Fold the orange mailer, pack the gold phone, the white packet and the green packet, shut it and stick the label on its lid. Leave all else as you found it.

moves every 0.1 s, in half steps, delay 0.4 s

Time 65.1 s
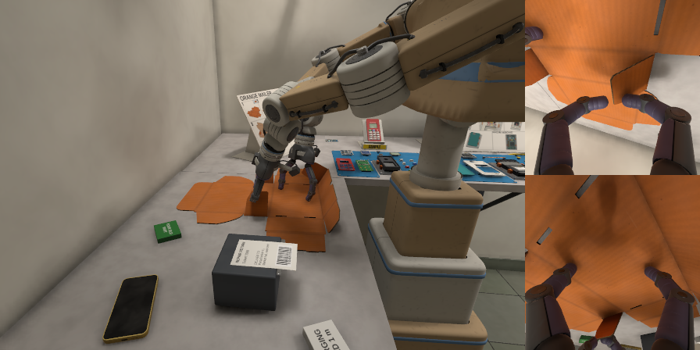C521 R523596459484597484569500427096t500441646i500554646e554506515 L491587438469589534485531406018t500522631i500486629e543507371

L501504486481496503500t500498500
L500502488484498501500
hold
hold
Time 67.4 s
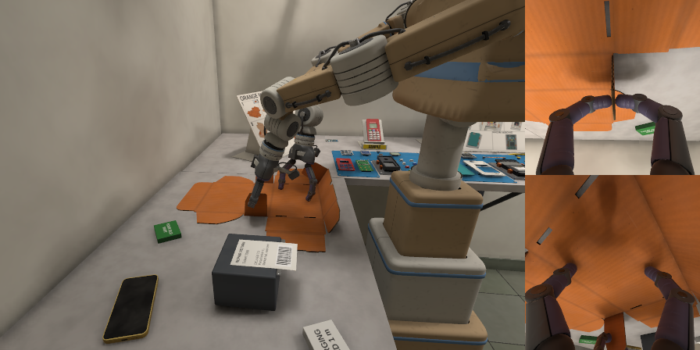C521 R523596459484597484569500427096t500441646i500554646e554506515 L490590428466594507489503401001t500511630i500493631e542504381

L504498501
Lt500492495i500513492
L506496499
L507494497
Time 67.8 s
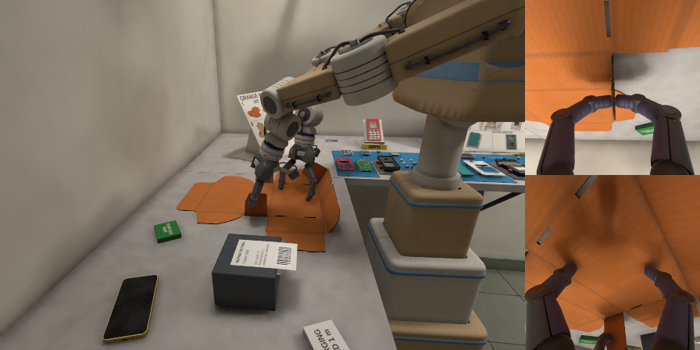C521 R523596459484597484569500427096t500441646i500554646e554506515 L490590428466594507489503401000t500510630i500495630e542504381

L509492498
L510492500
L514490499
L523486498
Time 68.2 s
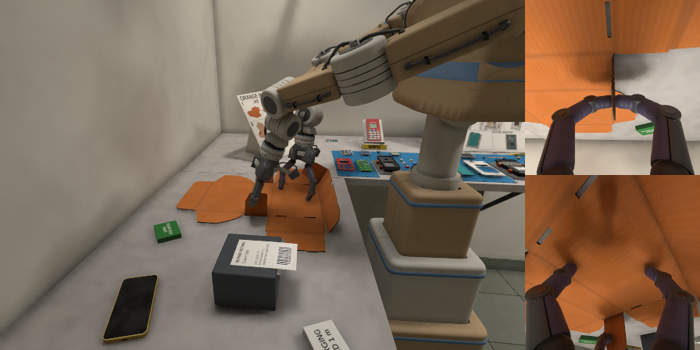C521 R523596459484597484569500427096t500441646i500554646e554506515 L490590428466594507489503401000t500510629i500495630e542504381

L531484498
L537484497
L542488496
L545492496
